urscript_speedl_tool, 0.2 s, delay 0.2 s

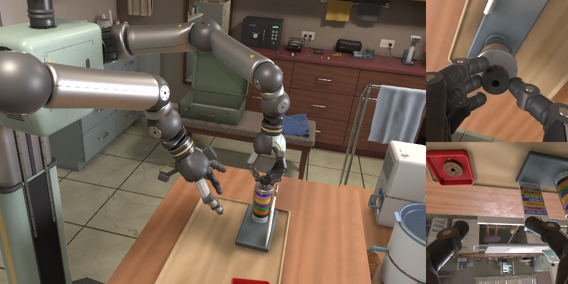R 44 534 776, 57 82 -1, 1 0 100, 62, tips 0 -41 145, 23 103 129, 0 39 147, -23 102 129. L 188 582 968, 0 100 0, -99 0 -11, 27, tips 0 21 145, 23 -18 146, 0 -23 148, -23 -18 146. Base. Camera 760, 3 44 90, 100 -6 0

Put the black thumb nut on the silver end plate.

speedl(in_tool([0.000, 0.000, 0.000, 0.00, 0.00, 0.00]), a=5) # right
rq_move(128) # right
set_thumb([0.000, 0.000, 0.000]) # right
set_index([0.000, 0.000, 0.000]) # right
set_middle([0.000, 0.000, 0.000]) # right
set_ring([0.000, 0.000, 0.000]) # right
speedl(in_tool([0.004, -0.003, 0.000, 0.03, -0.01, 1.48]), a=5) # left
rq_move(231) # left
set_thumb([0.000, 0.000, 0.000]) # left
set_index([0.000, 0.000, 0.000]) # left
set_middle([0.000, 0.000, 0.000]) # left
set_ring([0.000, 0.000, 0.000]) # left
set_base([0.000, 0.000, 0.00])
